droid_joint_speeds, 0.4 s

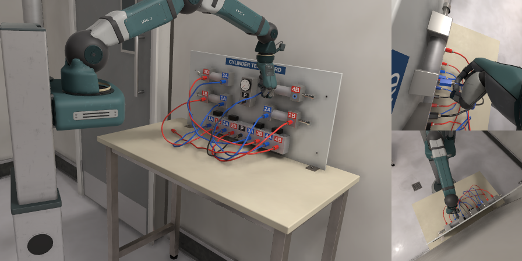R joints -7 56 56 65 105, 732 110 1106, 13 60 -79, -7 -79 -61, 0, tips 17 37 106, 19 51 107, 7 46 62. Torso joints 795. Base. Camera -116 -1030 1396, 43 85 -31, 90 -43 5

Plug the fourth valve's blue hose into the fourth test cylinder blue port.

[0.00, 0.06, -0.14, 0.08, 0.00, 1.00, 0.000, 0.000, 0.000, 0.000, 0.000, 0.000, 0.000, 0.000, 0.000, 0.000, -0.002, 0.000, -0.002]
